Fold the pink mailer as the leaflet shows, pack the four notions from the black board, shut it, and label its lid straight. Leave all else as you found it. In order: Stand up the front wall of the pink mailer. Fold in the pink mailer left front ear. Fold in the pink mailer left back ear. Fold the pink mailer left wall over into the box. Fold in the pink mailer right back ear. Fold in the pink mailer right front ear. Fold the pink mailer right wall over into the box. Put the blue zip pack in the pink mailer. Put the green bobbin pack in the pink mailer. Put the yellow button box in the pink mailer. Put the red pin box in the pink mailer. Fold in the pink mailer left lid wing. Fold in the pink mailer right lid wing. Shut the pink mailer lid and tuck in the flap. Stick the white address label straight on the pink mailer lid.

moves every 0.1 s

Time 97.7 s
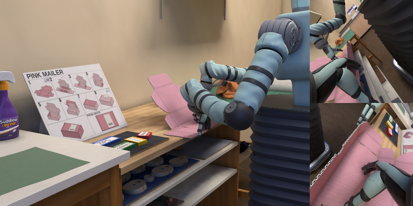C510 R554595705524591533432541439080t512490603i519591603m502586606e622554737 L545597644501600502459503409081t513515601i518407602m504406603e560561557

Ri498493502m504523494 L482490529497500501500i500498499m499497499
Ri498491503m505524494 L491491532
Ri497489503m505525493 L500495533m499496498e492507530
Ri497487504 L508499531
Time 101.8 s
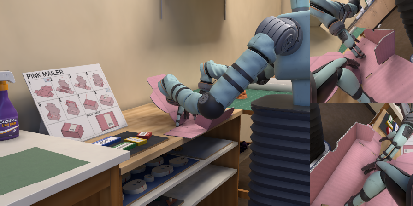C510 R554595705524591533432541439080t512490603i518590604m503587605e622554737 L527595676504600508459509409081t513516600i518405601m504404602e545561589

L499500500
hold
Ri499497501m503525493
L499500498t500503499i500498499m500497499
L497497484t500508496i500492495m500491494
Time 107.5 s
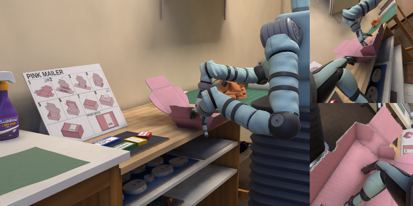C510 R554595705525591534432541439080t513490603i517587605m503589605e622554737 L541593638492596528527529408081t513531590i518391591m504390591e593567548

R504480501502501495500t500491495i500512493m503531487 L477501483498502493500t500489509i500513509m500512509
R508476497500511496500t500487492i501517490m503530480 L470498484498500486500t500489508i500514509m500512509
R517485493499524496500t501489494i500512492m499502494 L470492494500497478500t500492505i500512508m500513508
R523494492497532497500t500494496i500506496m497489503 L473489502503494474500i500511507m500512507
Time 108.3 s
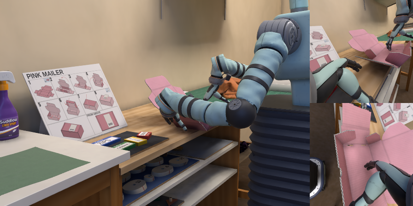C510 R566588698544590500410544501080t512476596i518602596m504604597e627553742 L519589640548577542554511417081t513514602i518414605m504415605e562559550

R501505486500532500500e495504492 L483503527511487476500i500503500m500502500
R500513489500524500500 L486504529512486477500t500495502
R501523495500512500500 L487504529512486478500t500497501
R502519499500504500500 L487505530512486478500t500495501
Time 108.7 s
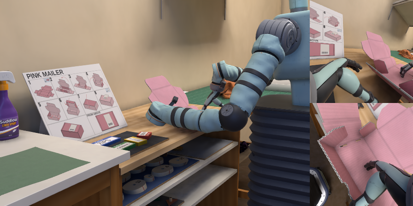C510 R566595694542590488414543527080t513476595i518602596m504602597e627556738 L512590654560547565572502431078t513508604i518418605m504417605e559564563

R501507500 L487505530511486477500
R502505500499500499500 L491504521508490484500
R502505500m500502501 L497502509503495494500
hold
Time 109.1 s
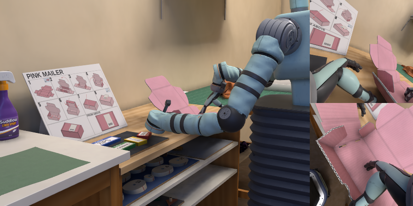C510 R566595694540591488413542528080t513476595i518602596m503601596e627557737 L508591661560528575579494439074t513504605i518418605m504417605e559568572

Rm500503501
Rm500504501
hold
Rm500504501
Rm500505501 L501498500
hold
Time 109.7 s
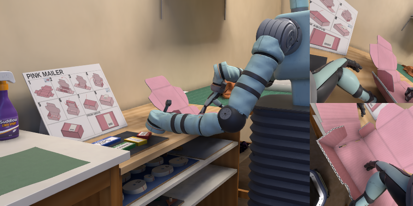C510 R566595694539591488413541528080t513476595i518602596m503601597e628557737 L508591661559529575580494440074t513504605i518418605m504417605e560568572

L501499500
Rm500506500
hold
R502505501498496496500 L502500506500502499500
R501505505499484496500m501507499 L508505522499506497500
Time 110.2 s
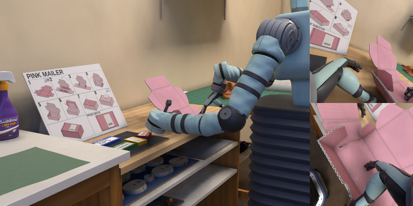C510 R566595694539591488413541527080t513476595i518602596m503601598e628557738 L509591661560529575579494439074t513504605i518418605m504417605e559568573

R501505509499474496500 L513508536498508494500
R501505512498470496500m503509498 L514505539496508490500
R501505513498470497500m504511497 L514500535495508488500
R500505512499471497500m504513497e502498503 L513498531496508489500t500499500
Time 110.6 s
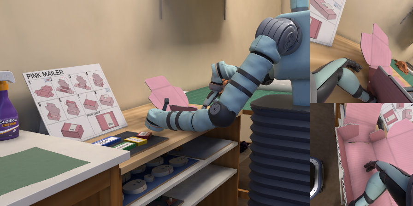C510 R566595698541591504409541494080t514475594i518602596m502598599e629554741 L514594675571523566570483431075t512505604i518418605m504417605e553566585

R499506511500474497500m504514496 L511497526497507491500
R499508508499482497500t495505503m504515495 L506498514
R500510505499491498500t494503502i500499501m502506499 L501499505499501499500
R501513503t494507504i500496502m501501500 Lt502497501
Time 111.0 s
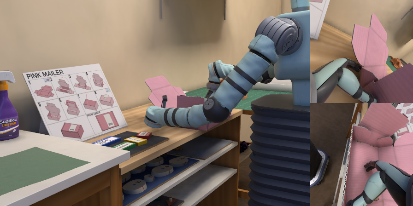C510 R565595702540590517416543468080t520472593i518602596m502598599e628553742 L518593683579517559562473426076t512506604i518418605m504417605e550564592

R502515503499497499500m501500501 L502499500501499501500t502496501
Rm501501501 L508496497504498505500
R499500502500500500500 L499500502500500500500
hold
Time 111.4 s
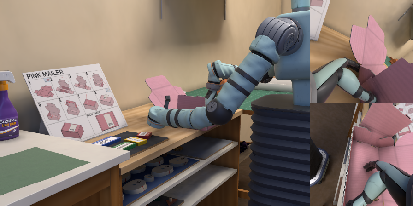C510 R565594702541589518416545469080t518475595i518598598m502598599e626552742 L519592683578517560562476426073t513503605i518418605m504417605e551565591

hold
Lt501499500
hold
hold
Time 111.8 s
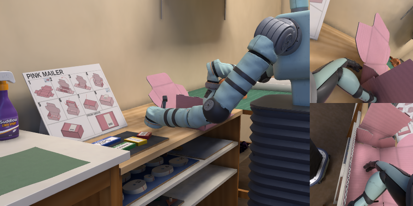C510 R564594702542589518416545469080t517476595i518598598m503598600e626552742 L518593683579517559562474426073t513503605i518418605m504417605e550565591

R503508503498499502500
R506514506497498502500t496501501i500501500
R506516507t496500500i500502499m501502500 L505496500501499502500
R505515506t493501500 L512491499504499506500
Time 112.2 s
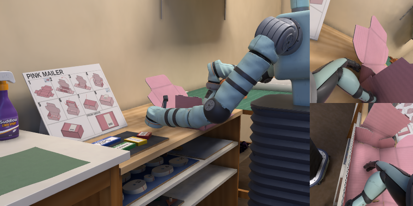C510 R565595702541590516416544468080t523473593i518599598m502600598e628553742 L519592683578517560563476426073t513503604i518417605m504417605e551565590

Rt490502501i500502499 L516490498505499506500t501500500
Rt490504503i499500500 L517490496505498503500t500501500
Rt491507505i500498501m501500502 L516492495503498497500
R505512505 L514494495501498490500i501502501
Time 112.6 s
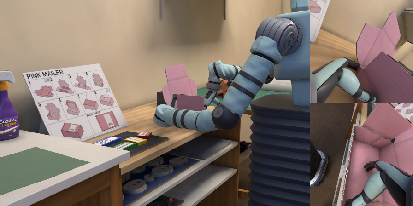C510 R564595702539591516415542468080t523471592i517600597m503599598e629553742 L526588681576517563565483426074t512503604i517416605m504417605e557569583

L509496497498497487500t501501500
L503496500496497486500
L501496503495495485500m500503501
L500496504494493487500m500504501
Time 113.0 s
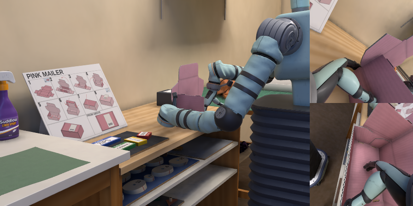C510 R565595702540590516415543468080t524472592i518598598m503600597e629553742 L528586680574504567565467431076t512505604i518418606m503414605e558569579

R504512505499498500500 L501496505492492490500m500505501
L504496507491491494500t502499501m500506501
L506498510491491500500m500506501
L508500512491493507500t503497502m500507501
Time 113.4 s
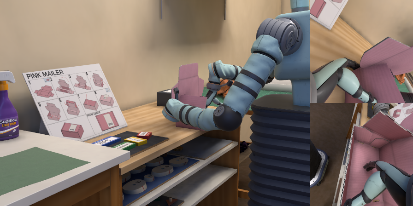C510 R565595702540590516415543468080t524472592i518598598m503599598e629553742 L528585681565507576569454445079t511508604i518418606m504415605e557567574

L510502511492497512500t502491502i499502501m500503501
L509505509493500513500t500482502i499508501m499505500
L507507507492502513500t499473501i499515501m499508500
L507508505491503514500t499461498i499523500m499514500
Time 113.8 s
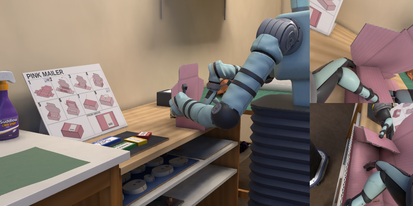C510 R565595702540590516415543468080t524472592i518598598m503600598e629553742 L531586684561526575578462450071t517502606i518421606m504416605e555565574

L507511504490503514500t498464497m499513500
L507512504489502512500t496478497i499516500m499510500
R503500505499497500500 L507512503490502509500t493494499i499510500m498506500
R503480506499495500500 L506511502t490503500i498505500m498503500
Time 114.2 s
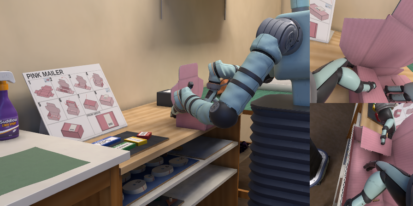C510 R565595702540590516416543467080t524472593i518598598m503600598e629553743 L531588684556544570583470453050t525484606i519424606m505419605e554565575

R501474506 Lt488506501i498501500m498500501
R501484502t496500500i500504498m500504498 Lt486507501i498498500m499498501
Lt486501500i499503499m500504500
R502497499500499500500 Lt485501499i500502499m500504499
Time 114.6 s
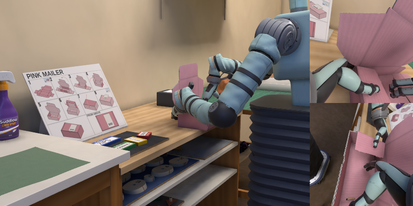C510 R565588704539591517417542464080t513477596i518601597m504602598e628549746 L532590685557547568582469453059t528494605i518425606m503420606e554565575

Lt485500499
Lt486501500i500500499m500501500
L501499500500500500500
hold
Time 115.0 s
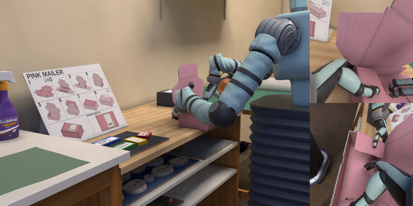C510 R565587704539590517417543463080t513476596i518602596m504603597e628549746 L533589685557546568582468453060t525497604i518426605m504422605e554565575

L500500499t488505501i500493501m500496500
hold
hold
Lt492502500i500498500m500498500
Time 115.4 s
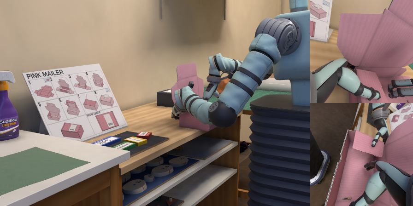C510 R565587704539590517417543463080t513476596i518602596m504603597e628549746 L532589685557546568582468453070t522502605i518419606m504419605e553565575

R500498499 L500503499t490502499
R499496499501501499500 L500507498499501503500t488502499m500499500
R499495498 L500509498499501504500t487501499
L500507498i500499500
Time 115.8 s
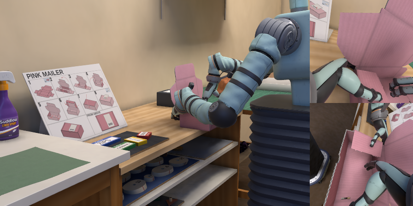C510 R565587704540590517417544464080t513476596i518602596m504603597e626547746 L532590685557547568582469452075t524506604i518418606m504418605e554565575

L501506498t482498500
Lt479497500
Lt477496500
R500493498499496502500t500504502i500495503m500495503 Lt476495500i500501500
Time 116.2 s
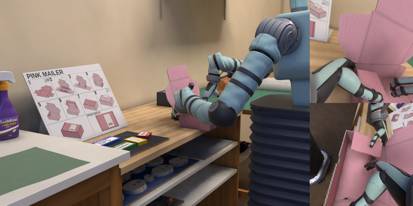C510 R565586704540590517417544465080t513476596i518602596m504603597e626547746 L532590685557547568582469453077t524507604i518417606m504418605e553565575

R499477492496487506500t500510506i500490507m500489507 Lt474494499
R501467484494479509500t500512507i500488508m500487508 Lt473493499i500501499
R506471478493477510500i500492505m500495503 Lt471493498
R511481474492479510500i500494503m500495502e507510496 Lt469492498
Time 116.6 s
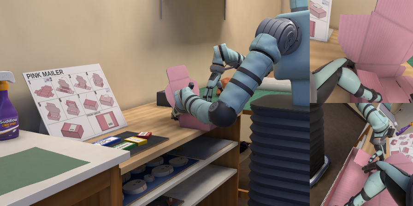C510 R566574696521596518428528437080t513487602i518591603m504592604e626546747 L532590685557547568582469453076t523507604i518418605m504418605e553565575

R516490470492483509500t500505502i500497501m500499500e511518491
R519497467492487508500t500510503i500494502m500496501 Lt471492498
R523503465492491507500t500502500i500499500m500499500 Lt471491497
R523508467492494506500t500507502i500496502m500497501 Lt470491497
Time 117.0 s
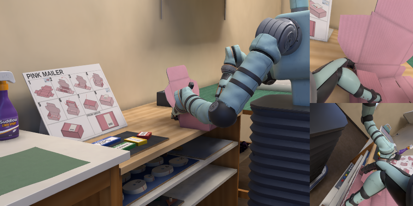C510 R575575681506599509438511422080t513494604i518587605m504589605e633555743 L532590685557547568582468453076t521506604i517418605m504418605e553565575

R518514473492496505500t500496499i500502500m500500501e524526481 L501506498500501504500t470491497i500499501
R510521481494497504500e525525479 Lt469490497
R501528491496498503500e523521481
R494528500497499502500e517514486 Lt469490497
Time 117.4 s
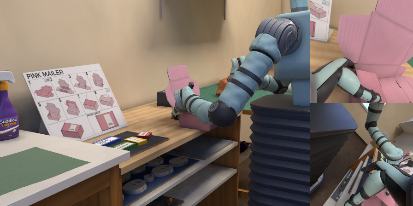C510 R578584675501600501441501419080t513491604i518587605m504589606e643565735 L532590685557547568583468453077t521506604i517416605m504418605e553565575

R489516505 Lt468489497i501502500
R488504507m500500499
R488500507
R488499507 Lt468488496
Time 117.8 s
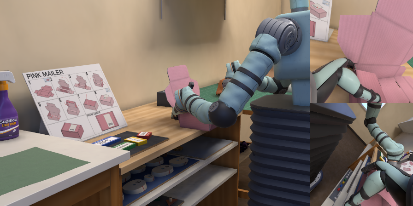C510 R572588677500600500442500419080t512490603i518587605m507588605e643566734 L532590685556547568583468453075t520506604i517418605m504418605e553565575

R487500508
R485500510m495501500 Li501501501
R484500511m493499501 Lt469491496i501501501
R485500510m491498501 Lt469493496
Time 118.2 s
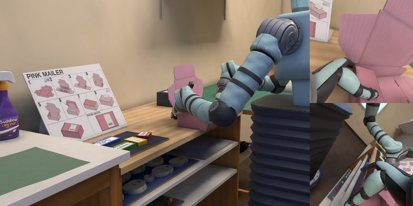C510 R568588680500600500444499417080t513490603i520586605m512592604e640564735 L532589685557547568582469453068t520497605i518417606m504417605e553565575

R489500508m488497501 Lt468497495
Rm487496501 L502510498t468501495
Rm486495501 Lt467504495i500502500
Rm485494501 Lt467506494m499502500
